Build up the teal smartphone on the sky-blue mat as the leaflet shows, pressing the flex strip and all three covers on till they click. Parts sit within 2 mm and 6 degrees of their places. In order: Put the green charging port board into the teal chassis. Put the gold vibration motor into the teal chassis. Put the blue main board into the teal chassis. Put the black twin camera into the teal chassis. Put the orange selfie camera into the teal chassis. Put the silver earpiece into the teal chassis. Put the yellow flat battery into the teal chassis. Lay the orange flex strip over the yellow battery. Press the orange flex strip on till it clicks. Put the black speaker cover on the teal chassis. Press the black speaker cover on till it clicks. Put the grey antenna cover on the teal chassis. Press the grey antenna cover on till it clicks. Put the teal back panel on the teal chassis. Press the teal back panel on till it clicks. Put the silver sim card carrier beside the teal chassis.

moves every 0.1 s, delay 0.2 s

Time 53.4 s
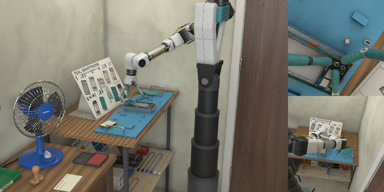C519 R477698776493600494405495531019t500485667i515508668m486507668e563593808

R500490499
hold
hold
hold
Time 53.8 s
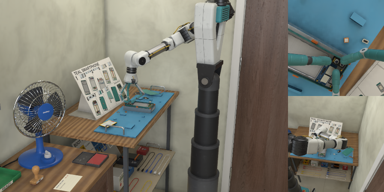C519 R477695777493600494405495531020t500484667i514507668m486508668e564592809

hold
R499499495501494499500t500501500i498500499m502499499
R496499490502487498500t500504498i495498497m505497497
R492499482503474497500t500501499i498499499m502499499
R488501475504464495500t500500501i500500501m499500501
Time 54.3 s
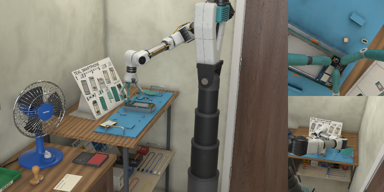C519 R477694776493600494405495529019t500484667i514508667m486508668e563591809

R488507473504462495500i502501502e463497483
R489513476504466495500e465500481
R493516484503477496500
R497515491501487498500
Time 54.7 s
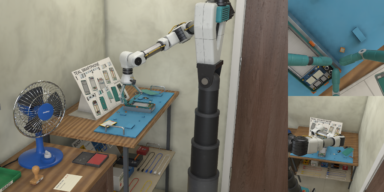C519 R474695770499600496400499495016t500485668i512507667m487507667e554591805

R500510496
R501505498500498500500
hold
hold
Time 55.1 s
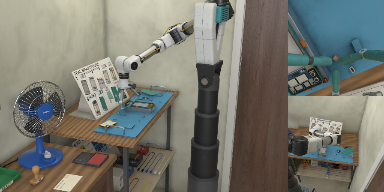C519 R472701766503600498403503475017t500485668i513507667m487507668e548592801

hold
R501500499
R501502499
R501504499
R500505498
